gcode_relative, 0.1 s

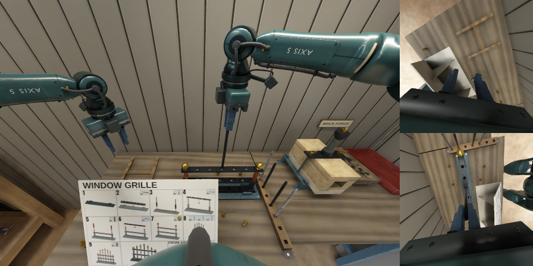R 460 -90 391, 0 0 -100, -100 -6 0, 9. L 471 285 301, 0 0 -100, 78 -63 0, 38. Base. Camera 116 -1 619, 80 0 -60, 0 -100 0

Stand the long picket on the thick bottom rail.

T1 G91 G1 X-0.2 Y0.1 Z-4.8 A0.0 B0.0 C0.0 S0.5
